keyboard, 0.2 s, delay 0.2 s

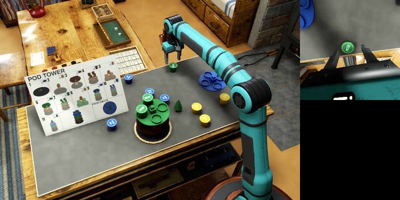R 103 988 1176, 1 100 -3, -90 0 -44, 68. Camera 1097, -2 75 66, 100 2 0

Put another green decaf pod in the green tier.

> f1
